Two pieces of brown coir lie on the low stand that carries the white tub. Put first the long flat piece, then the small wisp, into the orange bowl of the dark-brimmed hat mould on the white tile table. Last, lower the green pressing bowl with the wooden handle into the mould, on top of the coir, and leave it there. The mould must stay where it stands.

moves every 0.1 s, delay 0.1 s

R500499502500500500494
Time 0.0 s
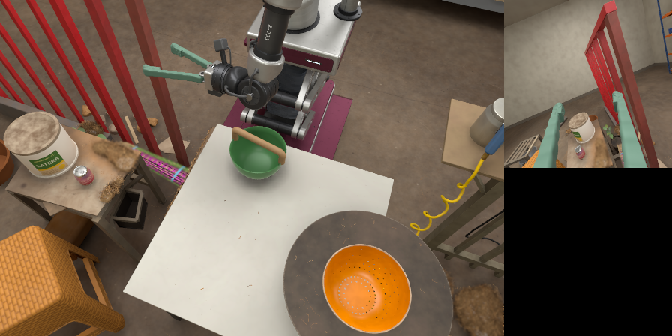C558 R439654422410507542543518588096e522571429

R495507502500500499500
R488520502499499498500
R480533502498498494500
R475540503498497489500
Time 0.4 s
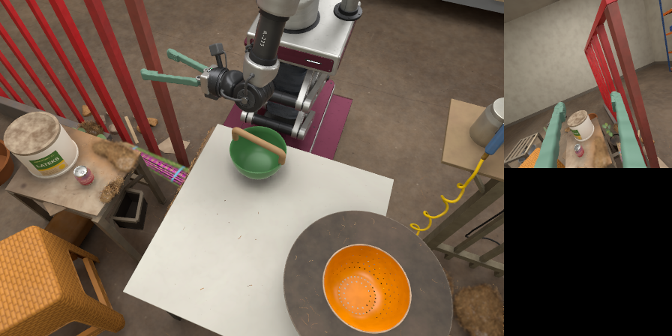C558 R436660422410510541543518589090e520573428

R473545504497497486500
R472547504497496485500
R472547503496496485500
R473545503496496485500
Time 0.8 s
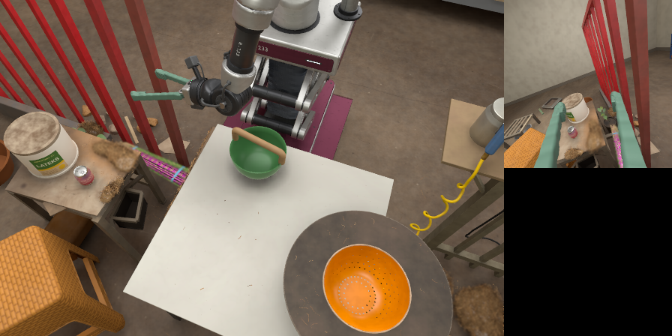C558 R422682423412531537542512590090e507580425

R472546503496496485500
R473546503496495485500
R473547503496495484500
R473546503496496484500
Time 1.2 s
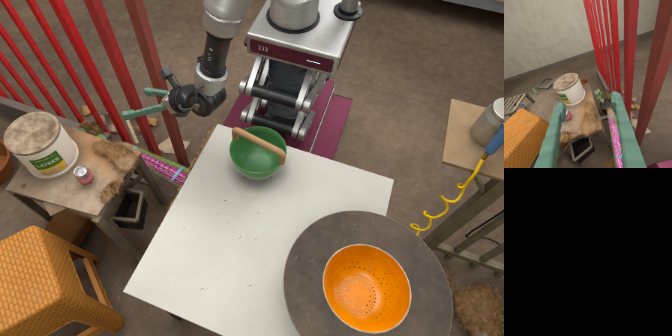C558 R412700424418549531539508592090e496585425

R473545503496496485500e457527507
R474545503496496485500e457529510
R473546504496496485500e456533512
R474546503496495485500e457535514
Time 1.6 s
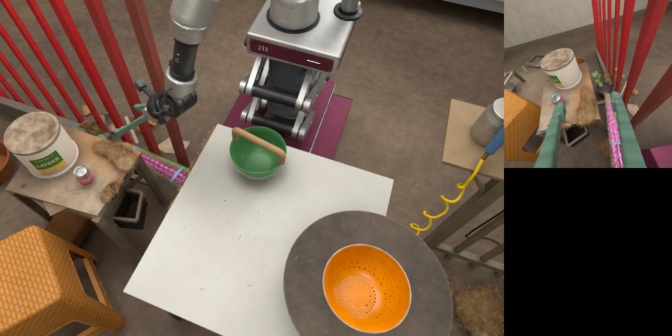C558 R398723424432569524535502594090e475596430

R474544503496495486500e457536517
R475544504496496487500e456540521
R477539504497497490500e462541520
R483530503498498494500e474537513
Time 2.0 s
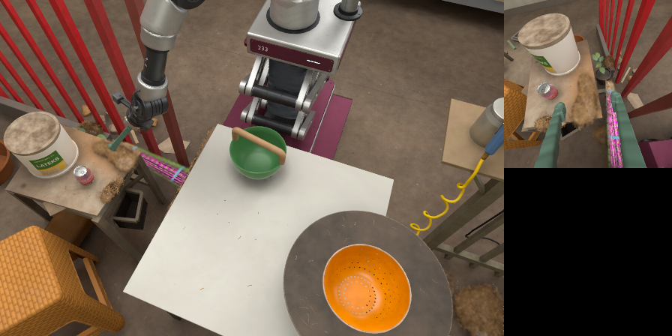C558 R387741425445581518531500595090e459609439

R490519502499499497500
R496507501
hold
hold
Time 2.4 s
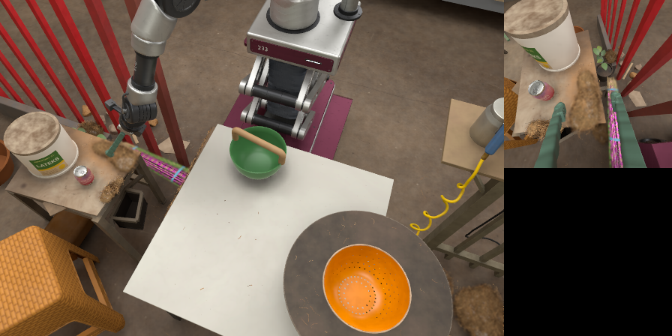C558 R384747425447583517530499595090e455614441

hold
hold
hold
R502498503
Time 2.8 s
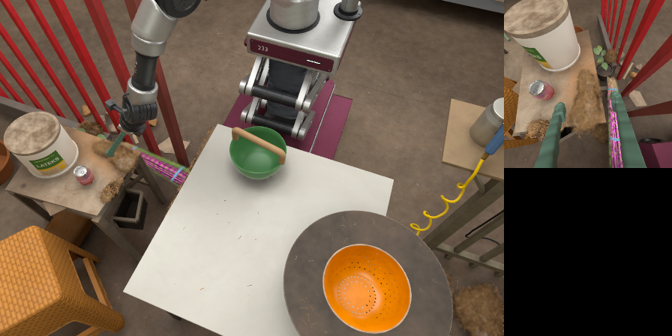C558 R384746425447583517530500595090e455614441

hold
hold
hold
R495513502499504500500
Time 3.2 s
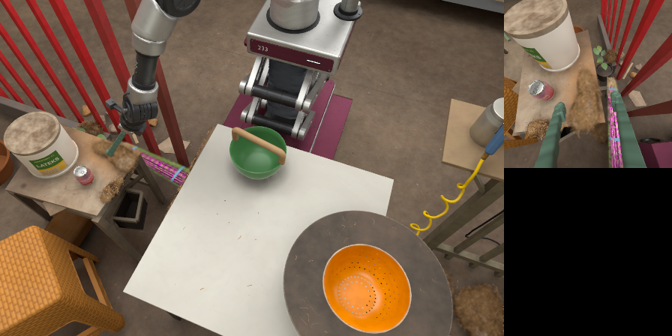C558 R384746426447583517530500595090e455613440

R490527503499508500500
R488535505500508500500
R489531504500506501500
R491525503
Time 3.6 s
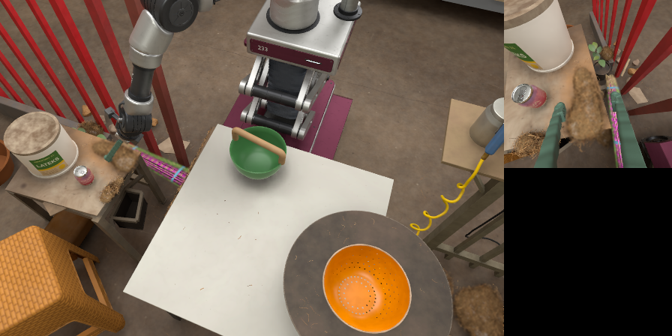C558 R379759427449583523540500591090e451629442

R493518502
R497508501499500500500
hold
hold
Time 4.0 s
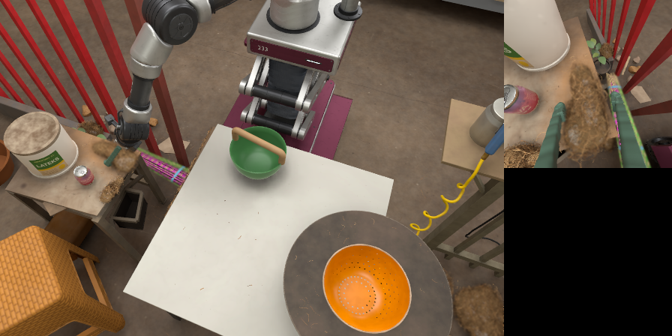C558 R377764427450583523542500591090e449635443

hold
hold
R501500501500500501460
R501500501500500501460
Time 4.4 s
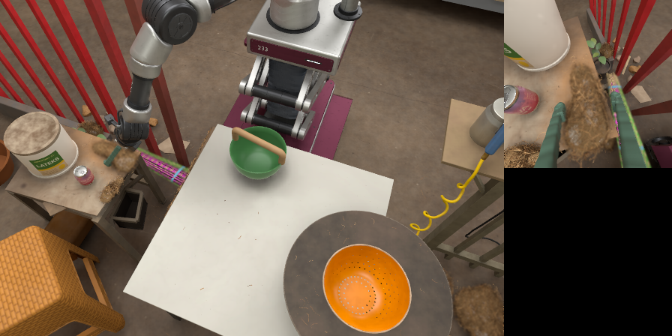C558 R377765427449583523542500591090e449635443

R501500501500500500460
R501498501500500500460
R504489499500500500490
R508479497500499500490
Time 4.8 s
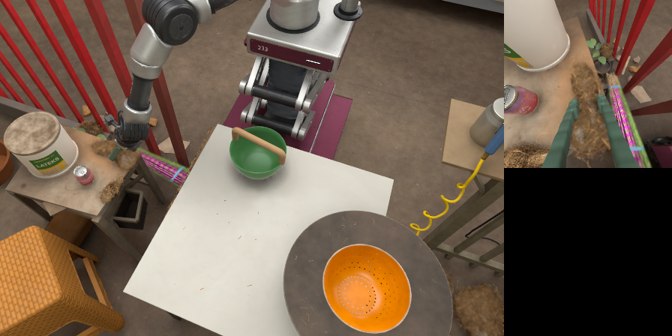C558 R378763427450583523542500591040e450634443

R511469494500499501490
R514465493500500500490
R515463491500500500490
R516467491500499500490e506481498
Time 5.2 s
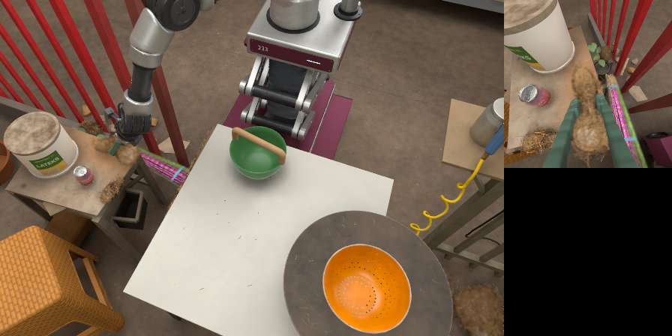C558 R383750423449583523541500591021e453619441

R515473490500498500490
R512479492500498500490
R507488496501499500494
R503496499501500500494
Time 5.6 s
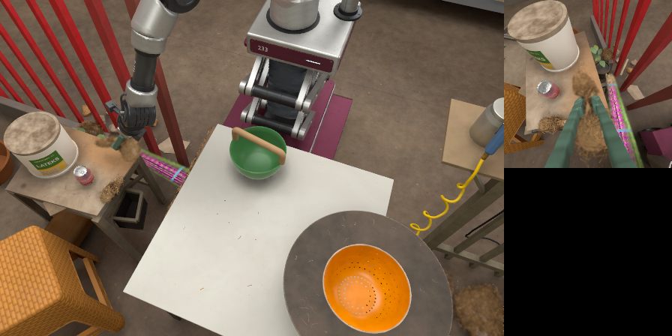C558 R388741420448583521539500592006e457610440

R501500502
hold
R502497500
R509488493499497501490
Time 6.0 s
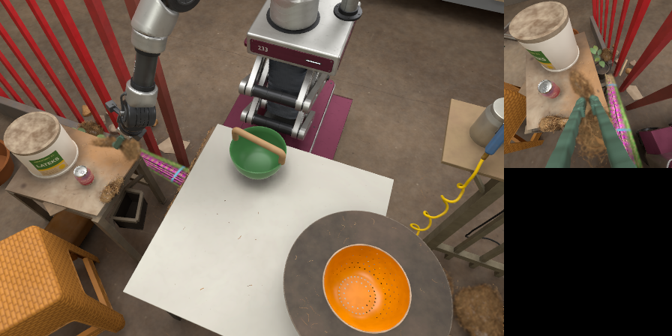C558 R388740420449583522539500592005e457610440

R519478486499494501500
R528470478500491501500
R533470472500488500500
R538473468500487500500
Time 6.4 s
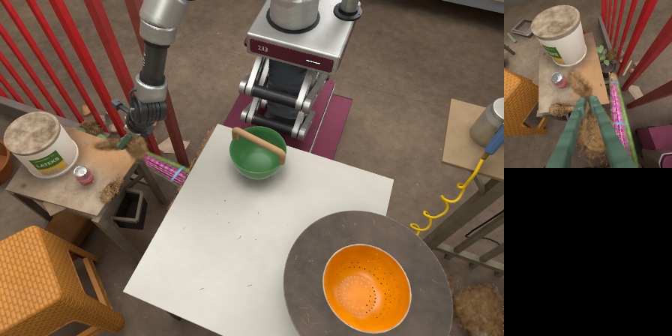C558 R399730410446583514526501596003e466598437

R539479467500487501500e521490487
R541485466500487501500
R543488466500487501500
R544491468500487501500
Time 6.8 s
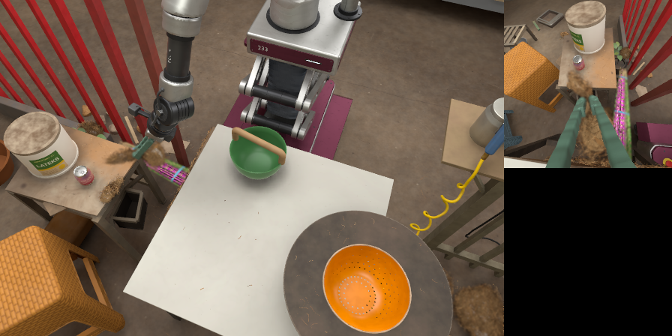C558 R417723395443582503507501600003e478590432

R545492468500487501500
R546492468500487500500
R545492468500487500500e517504488
R546493468499486500500e517505488
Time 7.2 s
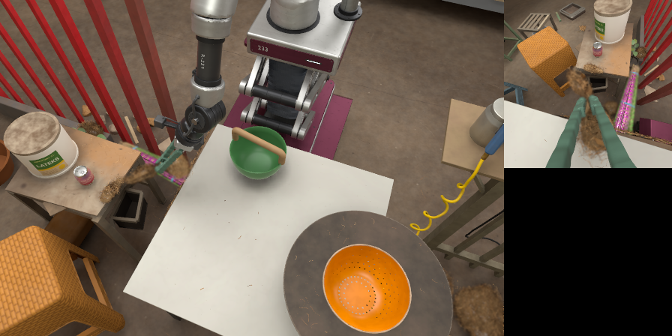C558 R437719381443582492487501599003e490586428

R546493469499486501500e519506487
R546493469499487501500
R546493470500487500500
R547493470500487500500
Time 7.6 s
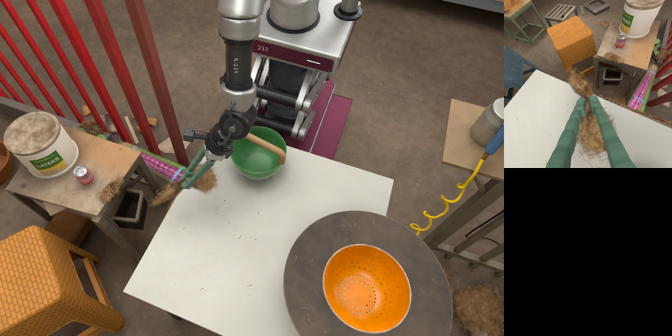C558 R456716367445581480468501595003e500584425

R548492469499486500500
R548492470499486501500
R546492472499487501500
R547492472499487500500
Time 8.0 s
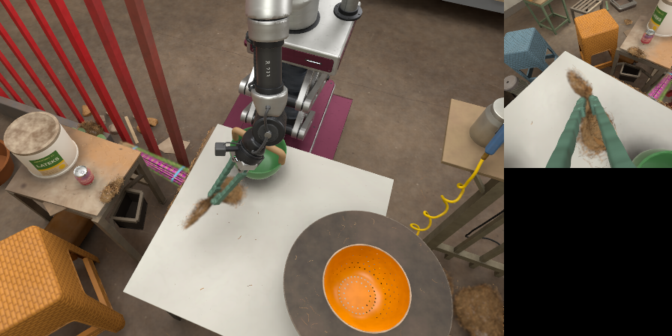C558 R477713354450581469450501586003e510583422

R549492471499486500500e513513489
R549493472499486500500e512514489
R549493472499486501500e513516488
R550492472499486501500
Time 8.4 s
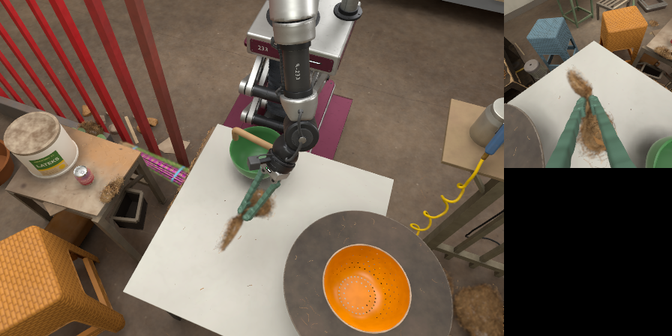C558 R496711343456580460435502576003e516584421

R549493474500487500500
R549493474500487500500
R550492473499486500500
R551492474499486500500
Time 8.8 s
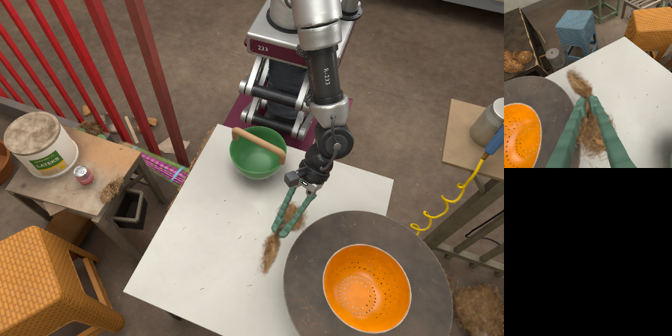C558 R520707329465580451420501560003e526586418

R550493476499487500500
R552494476499486500500
R552495477499486501500e509527486
R552500477499486500500
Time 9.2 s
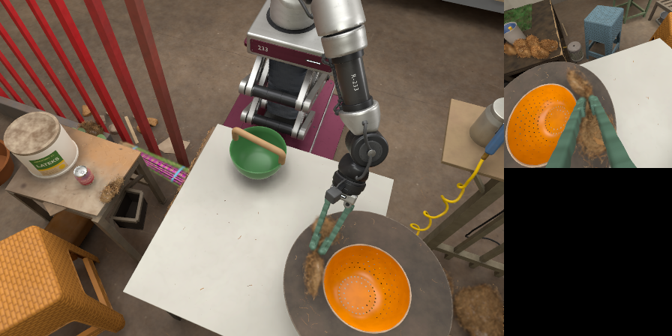C558 R543705318474579445409500542003e532591415

R549508478499487500500
R545520480499489500500
R539531483499491500500
R530542487499494500500
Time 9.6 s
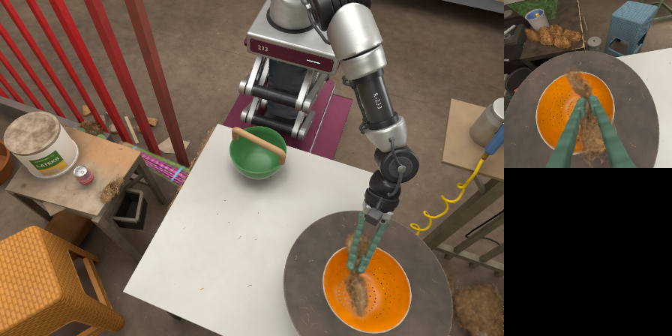C558 R560711310483579442404500529003e538600412

R520547492499497500500
R509543497
R504537500
R501527502
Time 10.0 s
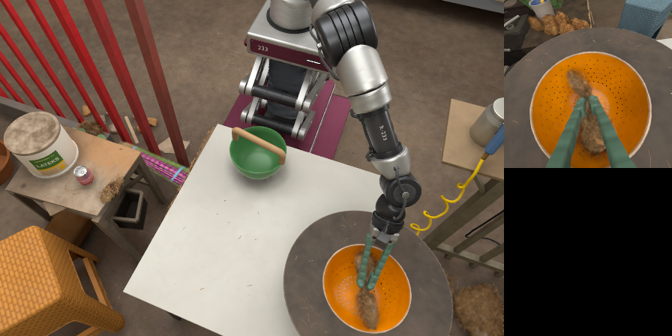C558 R568731306485579441403500525003e546622407

R500520504
R499511503
hold
hold
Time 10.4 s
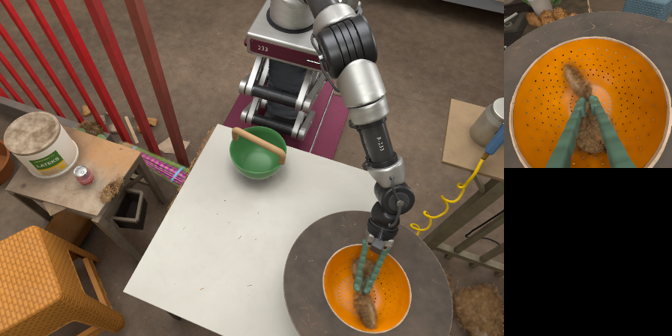C558 R568737306485579441403500525003e548626407

hold
hold
hold
R499499503
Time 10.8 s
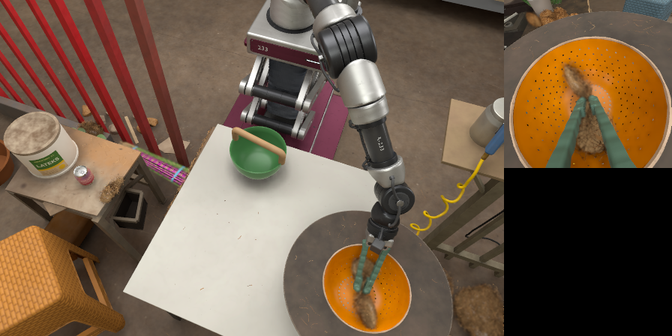C558 R568737306485579441403500525003e547626407

hold
hold
hold
R500498503500500500540
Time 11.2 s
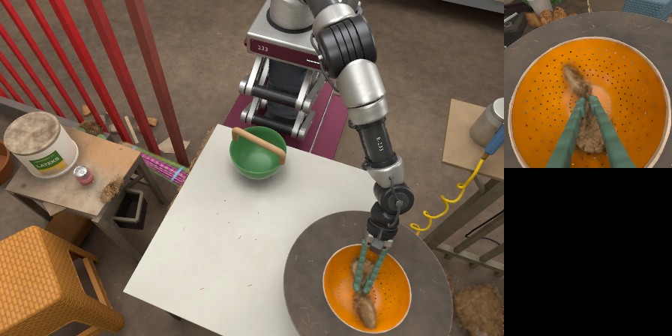C558 R567737306485579441403500525003e547626406

R500497503500500500540e492516497
R500497503500500500540
R500499503500500500535
hold
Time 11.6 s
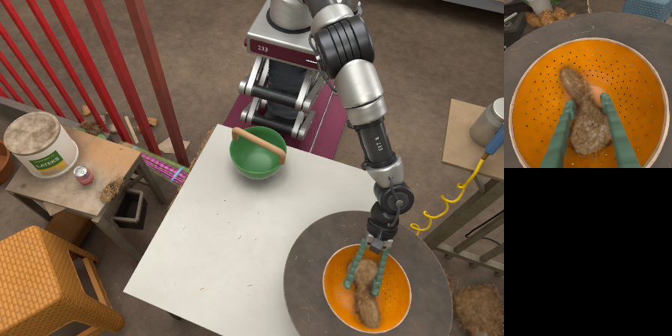C558 R567737306485579441403500525065e546626406

hold
hold
hold
R501484505
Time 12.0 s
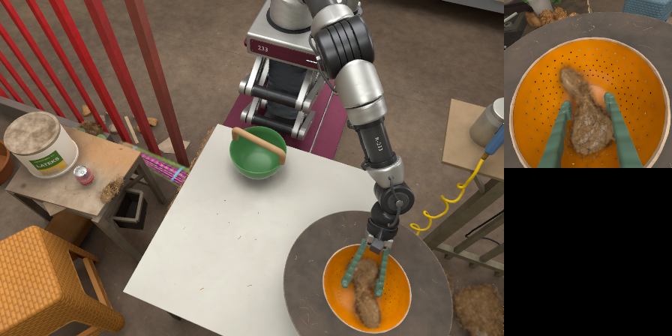C558 R567737306485579441403500525066e546626406

R500469506
R498455508
R494451512
R485451516
